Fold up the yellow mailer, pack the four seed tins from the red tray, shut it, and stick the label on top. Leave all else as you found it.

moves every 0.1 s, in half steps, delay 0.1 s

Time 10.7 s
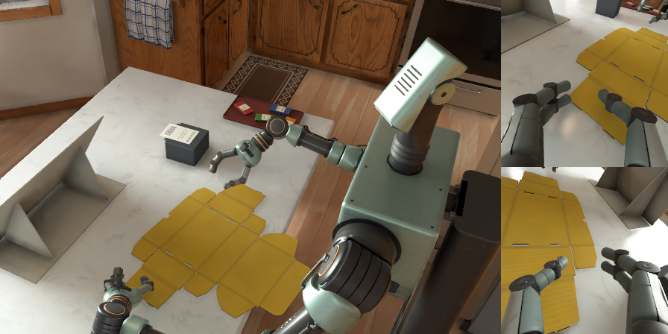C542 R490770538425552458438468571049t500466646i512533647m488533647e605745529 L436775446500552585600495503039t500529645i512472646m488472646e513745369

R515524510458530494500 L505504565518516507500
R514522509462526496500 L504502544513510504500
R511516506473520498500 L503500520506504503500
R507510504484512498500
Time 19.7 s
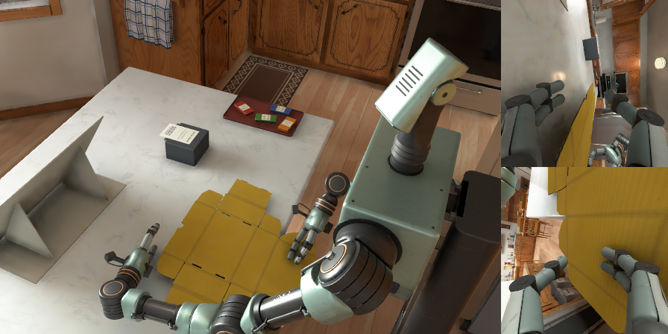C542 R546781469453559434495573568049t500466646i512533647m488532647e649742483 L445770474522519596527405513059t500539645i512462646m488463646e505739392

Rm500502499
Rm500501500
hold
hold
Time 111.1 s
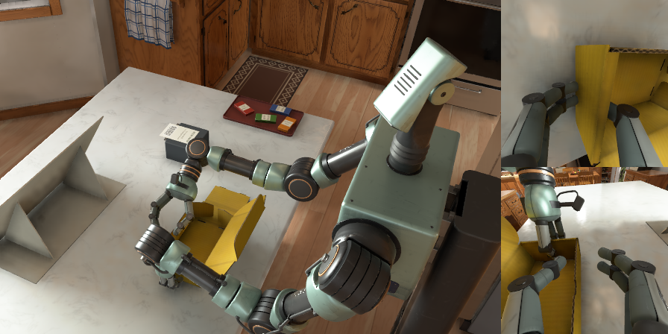C542 R454763479466544417408501538044t500466646i512527647m488526647e549735501 L465781454515593534537463585006t500507644i512484645m488485645e526748403

R486494457503496500500t500509497i500491498m500491498
R489494457t500503500i500498500m500499500
R489492457503496500500t500510498i500495499m500496499
R490494462t500500501i500504501m500505501
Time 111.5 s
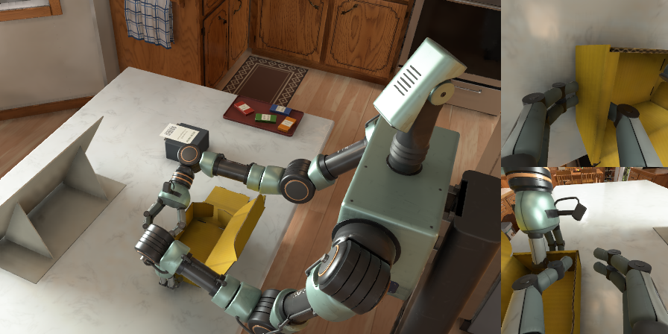C542 R450763470468545417407500536031t500473645i512522646m488522646e546733497 L465781454515593534537463585005t500507644i512484645m488485645e526748403

R493494470503498500500
R497496477503498500500m500504501
R499496484
hold
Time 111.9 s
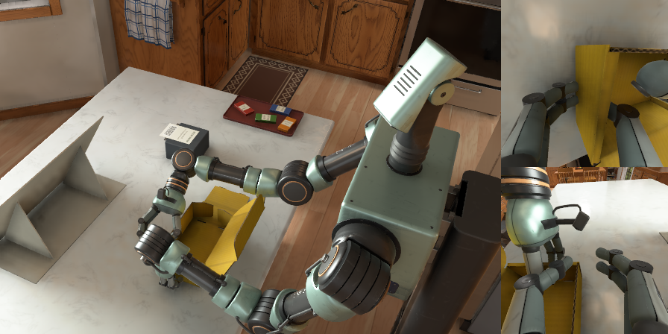C542 R448762464470547417406500534034t500474645i512525646m488525646e543731493 L465781454515593534537463585005t500507644i512484645m488485645e526748403

R503496497
hold
hold
R503506494500496500500
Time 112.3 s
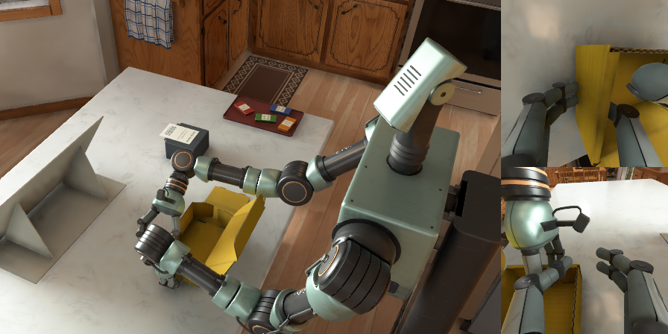C542 R448762463470547417406500534035t500473645i512525646m488525646e543730492 L465781454515593534537463585005t500507644i512484645m488485645e526748403

R500512492500494500500
R500514494
R503516497
R503518500
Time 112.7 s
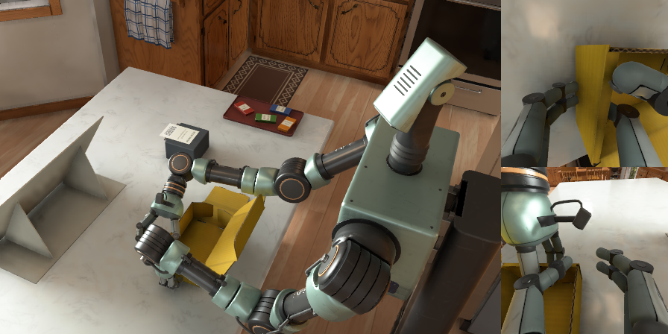C542 R448765462473547416405500531035t500473645i512525646m488525646e541728493 L465781454515593534537463585005t500507644i512484645m488485645e526748402

R503516500
R504520501
R504524501t500500501
R504526501 Li500518492
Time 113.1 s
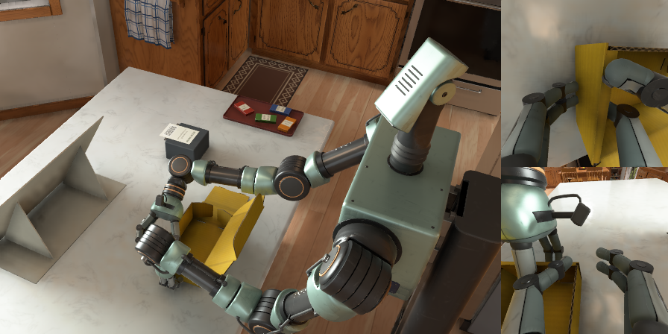C542 R448766462472546416405500531035t500473645i512525646m488525646e541727494 L465781454514593534537463585005t500507644i512484645m488485645e526748402

hold
hold
R506510503
R507498501
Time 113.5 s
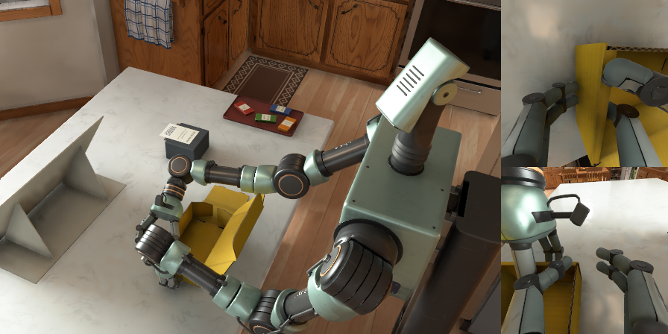C542 R447766462473546415405501531035t500473645i512525646m488525646e540726495 L465781454514593534537463585005t500507644i512484645m488485645e526748402

R506494503
R506496503t500500501
R506506503
R506514500
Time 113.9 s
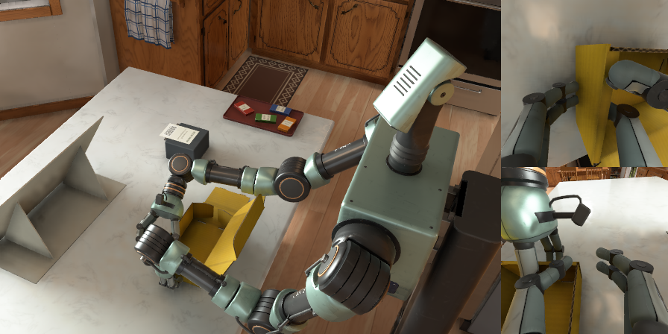C542 R448766463473547416405501531035t500473646i512525646m488525646e541728494 L465781454515593534537463585005t500508644i512485645m488485645e526748403

R504522501
R504528501
R506534503
R506536503
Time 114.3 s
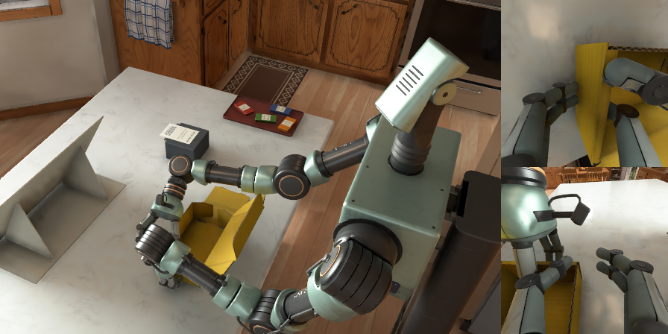C542 R448766462473545415405501531035t500474646i512525646m488525646e540727495 L465781454514593534537463585005t500507644i512485645m488485645e526748402

R507538504t500500499
hold
hold
Rt500500501
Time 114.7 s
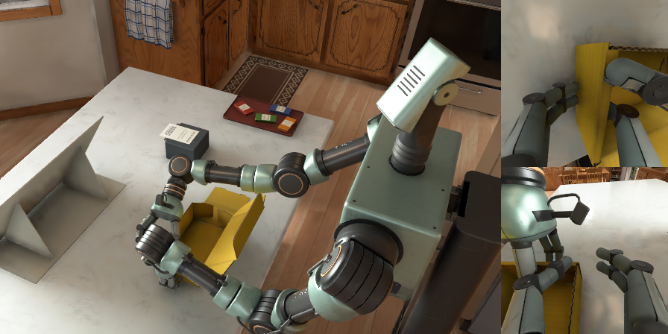C542 R448766462473545415405502531035t500473644i512525646m488525646e539726495 L465781454514593534537463585005t500508644i512485645m488485645e526748402

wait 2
Lt500488495i500514494m500515493
Lt500491497i500511496m500512495
Rt500501502 Lt500493497i500509496m500510496
Lt500494498i500507497m500508497
Lt500495498i500505498m500507498
Lt500496498i500504499m500506498
Li500503499m500505498
Lt500496498
Li500503499m500505498
Lt500497498
R506534503 Lt500497499m500504499
R506528503 Li500502500
R506522503
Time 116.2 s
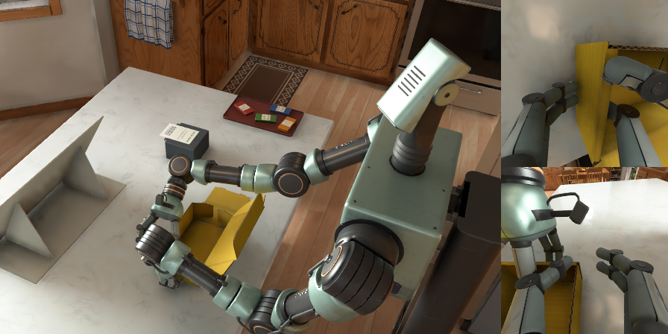C542 R448766462473545415405502531034t500474646i512525646m488525646e539726495 L465781454514593534537463585008t500509645i512484645m488484646e526748402

R506516503
R506514503 Li500502499
R506514503t500499500
hold
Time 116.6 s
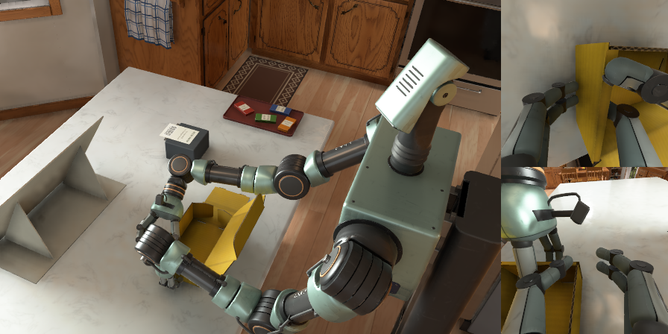C542 R448766462473546415405501531034t500474646i512525646m488525646e540727495 L465781454515593534537463585008t500509645i512484646m488484646e526748402

R506514503t500499499
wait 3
Lt500497499m500503499
Lt500499500i500501500m500501500
Lt500501500i500499500m500499500
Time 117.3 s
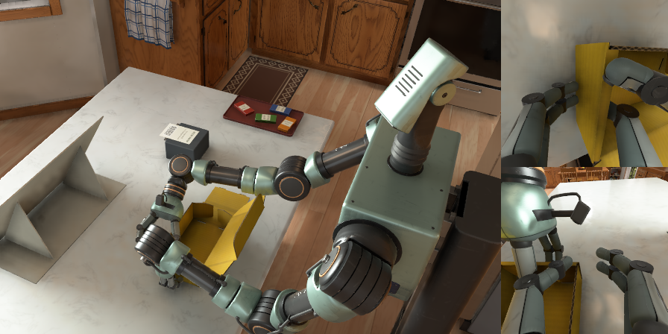C542 R448766462472546416405501531035t500474645i512525646m488525646e541727494 L465780454515593534537463585008t500509646i512484645m488484646e526748402

Lt500502500i500498500m500498500
Rt500499501
hold
Li500501500
Li500503500m500502500
Lt500505499m500503500
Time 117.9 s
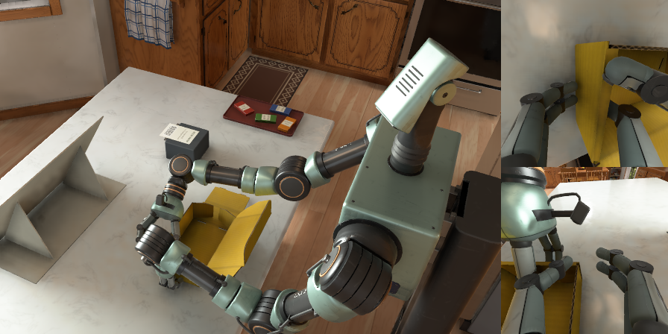C542 R448766462472546416405501531034t500474645i512525646m488525646e541727494 L465781454515593534537463585012t500511646i512483645m488482646e526748402

Lt500505500i500503501
Li500503500
Li500503500m500502500
Li500503500m500502500
Lt500495500i500499501m500499501
Rt500498501 Lm500499500
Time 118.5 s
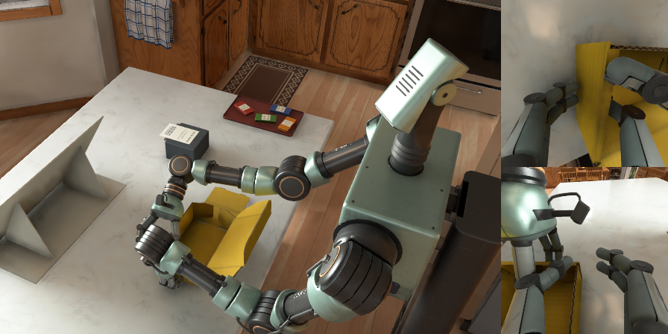C542 R448766462472546416405501531034t500474645i512525646m488525646e541727494 L465780454515593534537463585014t500516646i512484646m488484647e526748402

Lt500495500
Lt500495500i500499500
Lt500495500
Lt500498499i500502499m500501499
Lt500496497i500506498m500505498
Lt500493496i500509497m500508498
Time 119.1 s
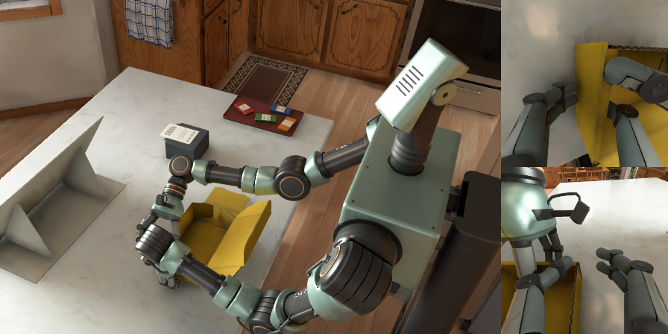C542 R448766462472546416405500531035t500474646i512525646m488525646e541727494 L465780454515593534537463585010t500510646i512483647m488483646e526748402

Lt500491496i500509497m500508498
hold
Lm500506498
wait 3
Rt500498500
hold
L500500503
hold
hold
R506520503
R506526503
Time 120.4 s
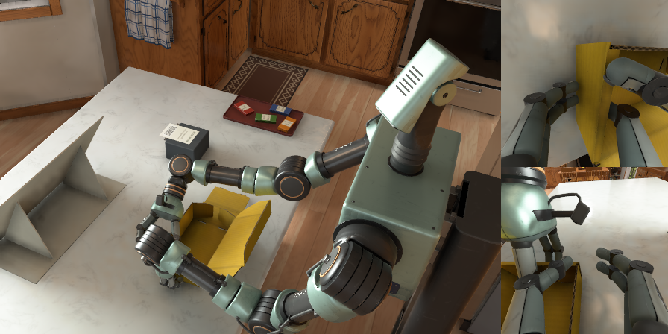C542 R448766462472546416405500531034t500474645i512525646m488525646e541727494 L465781454515593534537463585007t500509645i512484646m488485646e526748403

R506532506 L500500503
R506538506
Rt500498502
R507538504t500498502
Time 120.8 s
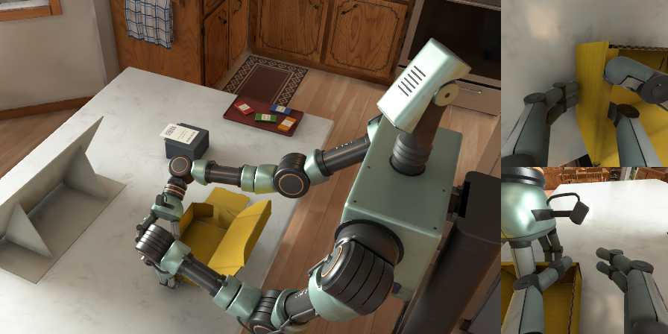C542 R448766462473545415405501531035t500473645i512525646m488525646e540726495 L465781454514593534537463585007t500509645i512484646m488485646e526748403

hold
hold
hold
R507526504
R507516504
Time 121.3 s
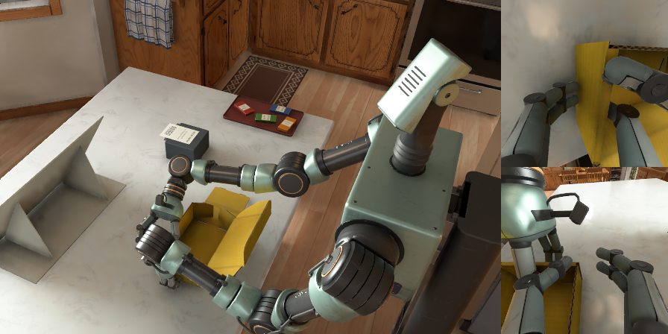C542 R448766462473545415405502531035t500473645i512525646m488525646e539725496 L465781454514593534537463585007t500509645i512484646m488485646e525748403

R507506504
R507498504
R507498504
R506500503
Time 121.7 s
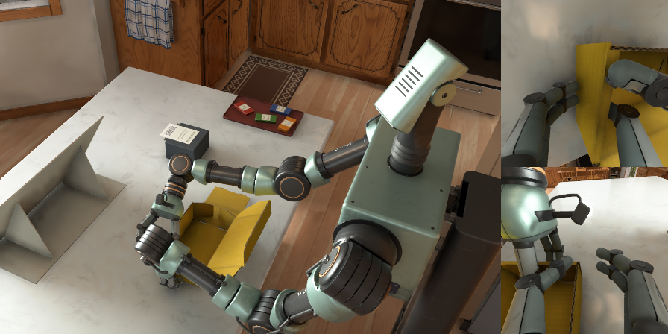C542 R448766463473547416405501532035t500473646i512525646m488525646e541728494 L465781454515593534537463585007t500509645i512484646m488485646e526748403

R506508503
R504514501
R504516501
hold
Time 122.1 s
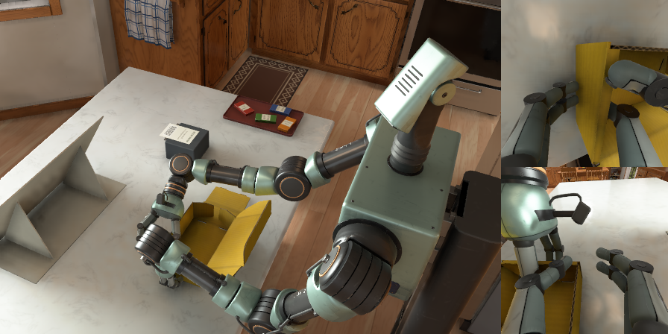C542 R448766463472546416405500531035t500473646i512525646m488525646e541728494 L465781455515593534537463585007t500509645i512484646m488485646e526748403

hold
R506524503t500499500
R506530503
R507538504
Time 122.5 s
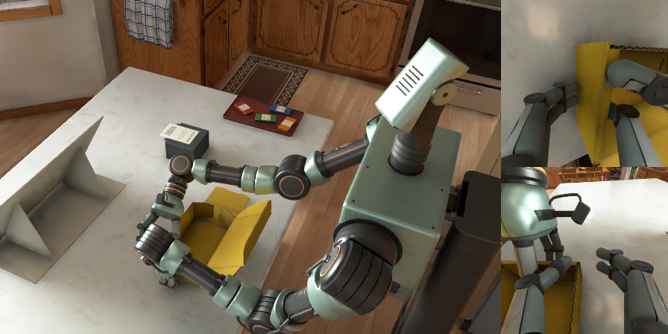C542 R448766463473546415405501531035t500473646i512525646m488525646e541727495 L465781455515593534537463585007t500509645i512484646m488485646e526748403

R506542506
R506546506
R507550504
hold
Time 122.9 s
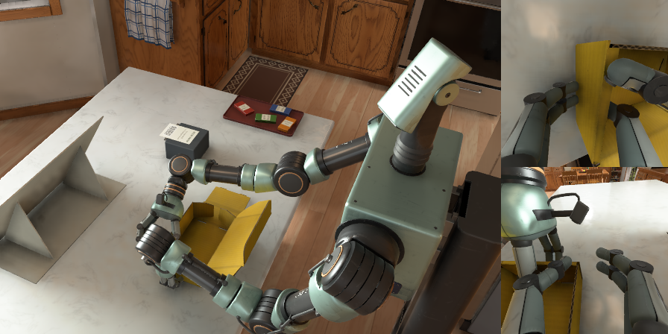C542 R448766463473544415405501531036t500472645i512525646m488525646e539725496 L465781454514593534537463585007t500509645i512484646m488485646e526748403

Rt500500501
hold
Rt500500501
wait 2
R507534504
R507520504t500501501
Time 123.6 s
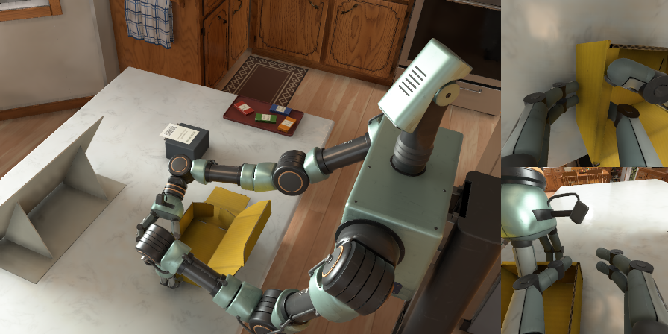C542 R448766463473544414405502531035t500473645i512525646m488525646e539725496 L465781454514593534537463585007t500509645i512484646m488485646e525748403

R506504503t500501502
R504490501
R504488501
hold
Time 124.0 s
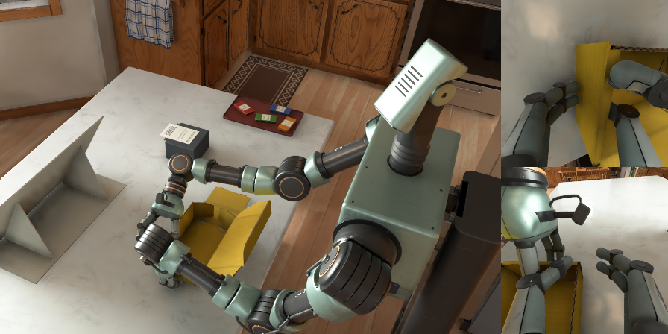C542 R448765463473547416405501531034t500474647i512525646m488525646e541728494 L465781455515593534537463585007t500509645i512485646m488485646e526748403

Rt500500499
hold
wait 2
R504498501
R504500504
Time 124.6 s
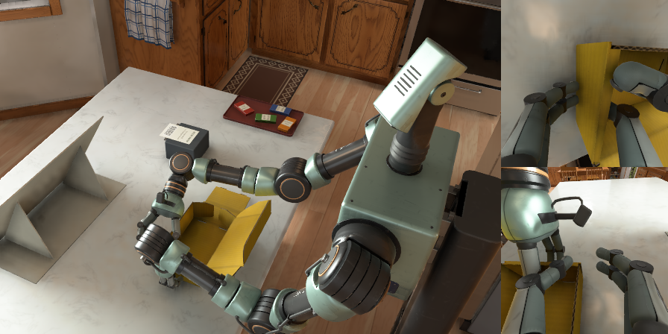C542 R448765463472547416405500531034t500474646i512525646m488525646e542729494 L465781455515593534537463585007t500509645i512485646m488485646e526748403

R504506504
R504512501
R504516501
R504524501
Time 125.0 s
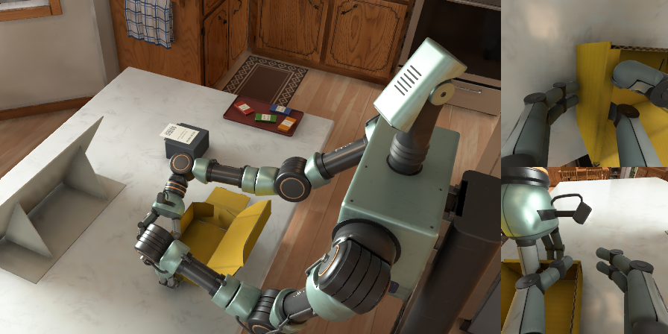C542 R448766464472547416405500531034t500474646i512525646m488525646e542729494 L465781455515593534537463585007t500509645i512485646m488485646e526748403

R506530503t500499500
R507536504
R506540506
R506540506
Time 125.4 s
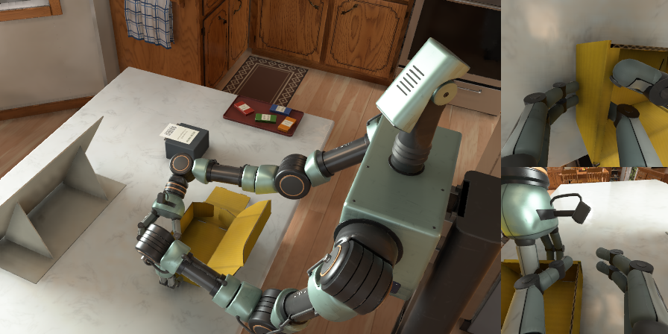C542 R448766464472545415405501531034t500474645i512525646m488525646e541727495 L465781455514593534537463585007t500509645i512485646m488485646e526748403

R507540504
R507540504
hold
hold
Rt500500501
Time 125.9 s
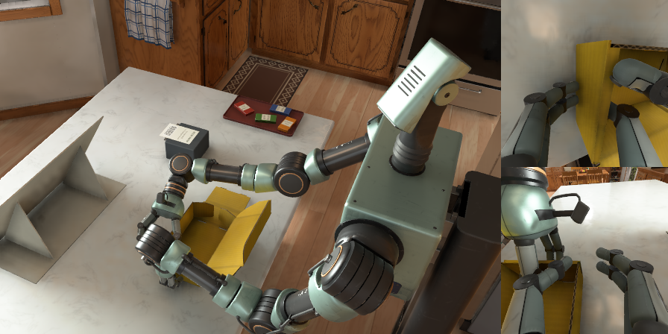C542 R448766464473544415405502531035t500473645i512525646m488525646e540726496 L465781455514593534537463585007t500509645i512485646m488485646e525748403

hold
Lt500492496i500506498
hold
R507538504
R508526503t500501502
R507512501
R507500501
R504492501
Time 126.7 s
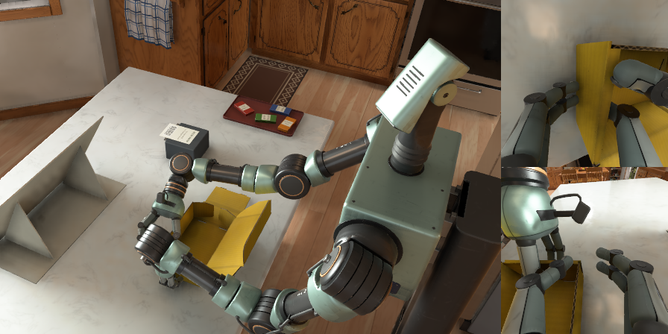C542 R448766464473546415405502531034t500474646i512525646m488525646e541727495 L465781455515593534537463585007t500509645i512485646m488485646e526748403

R506492503t500499500
R507494504
R506504503t500499499
R504512501t500500499
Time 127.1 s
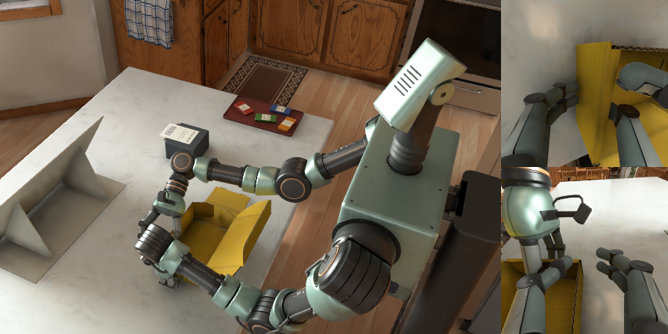C542 R449765465472547416405500531035t500473647i512525646m488525646e542729494 L465781455515593534537463585007t500509645i512485646m488485646e526748403

R503516500
R504522501
R504530501
R506536503
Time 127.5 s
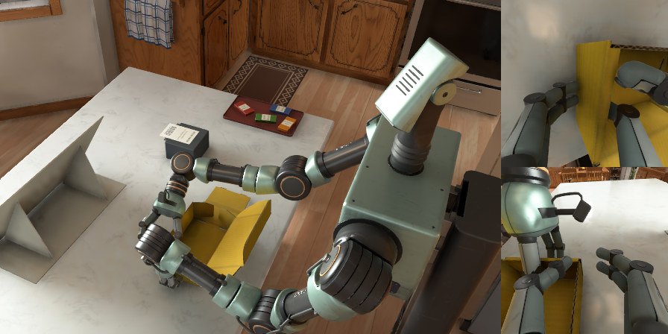C542 R449766465472546415405500531035t500473645i512525646m488525646e542728495 L465781455514593534537463585007t500509645i512485646m488485646e526748403

R506538503t500501500
R504538504
hold
R506538503
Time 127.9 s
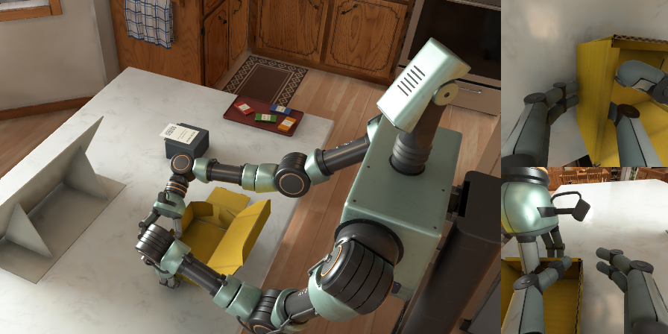C542 R449766465473544415405501531036t500472645i512525646m488525646e540727496 L465781455514593534537463585007t500509645i512485646m488485646e526748403

hold
Rt500502501
hold
Rt500502501
hold
Rt500503501
R506532503t500498501i500505500m500505500 Lt500489495i500508498m500508497
R504508501t500487501i500514500m500513500 Lt500482490i500514495m500514494
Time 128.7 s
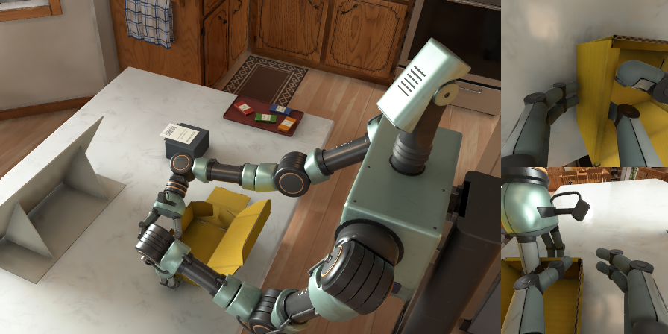C542 R449766465473544415405502531035t500473646i512525646m488525646e540726497 L465781455514593534537463585007t500509645i512485646m488485646e526748403

R506482503t500478500i500519500m500519500 Lt500477487i500517494m500518493
R506454509m500515500 Lt500477486m500517493
R513448524t500491499 Li500516494
R528460557500498503500
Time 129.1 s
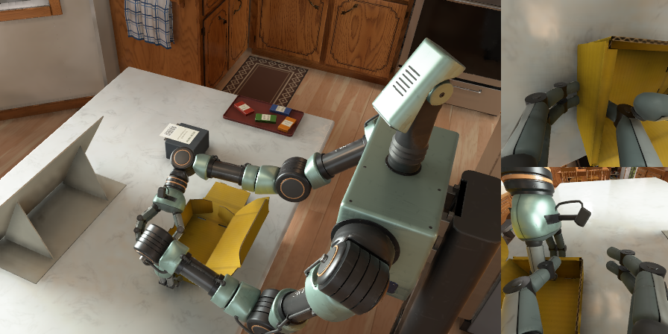C542 R449762467473547416405501531072t500453646i512542647m488542647e542729495 L464781455515593534537463585005t500508644i512486646m488487645e526748403

R540468589497494503500t500502500 Lt500478487
R549478609493492504500t500501500
R553484611490492507500
R560496604489492508500
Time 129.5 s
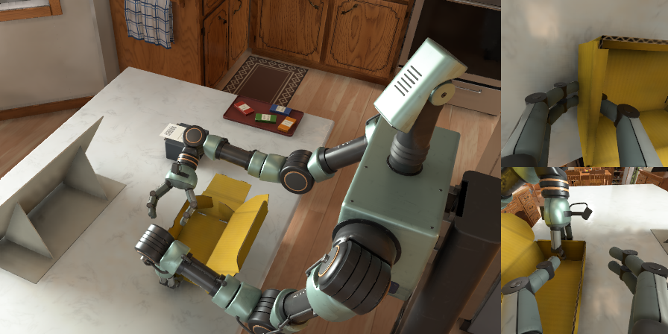C542 R457756485474544414404499528073t500454646i512544646m488544647e546731505 L465781455515593534537463585004t500507644i512486646m488486645e526748403

R567506597487494510500
R574520592486498511500
R576532585486504511500
R576548574490508507500 Lt500479488i500517493
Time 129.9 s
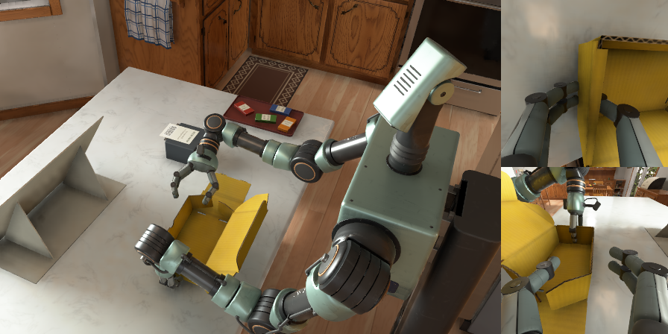C542 R471758506474534410404494526073t500454646i512544646m488544647e555734519 L465781455515593534537463585004t500507644i512486646m488486645e526748403

R577562561494512500500
R576574537500516492500
R573580523503518486500
R547550507503510489500
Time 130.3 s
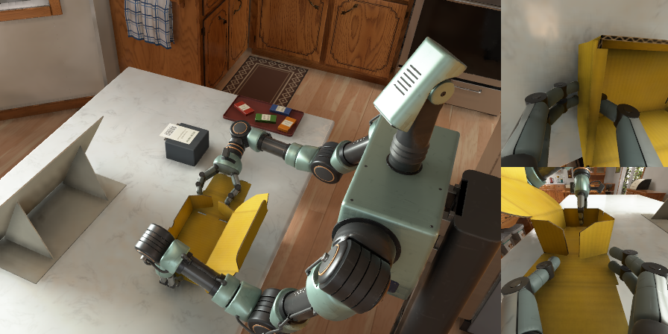C542 R487773518465532412407497536073t500454646i512544646m488544647e571740525 L465781455515593534537463585004t500507644i512486646m488486645e526748403

hold
hold
hold
hold
